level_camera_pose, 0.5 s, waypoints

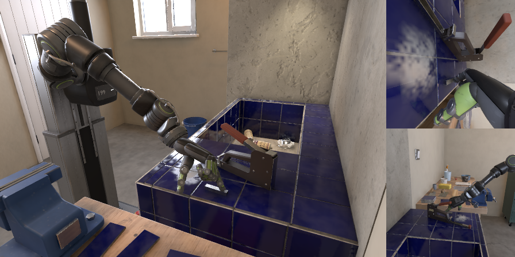R 12 346 488, -2 81 -58, 100 3 0, 62, tips 16 -2 113, 17 102 108, 6 50 71, -12 46 64, -26 44 58. Camera 364, -1 36 93, 100 3 0
R503587372498581442600503500062t500500500i500500500m500500500r500500500l500500500

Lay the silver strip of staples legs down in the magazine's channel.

R498588376497582442600504500062i502499500m500500501r500500501l500500501
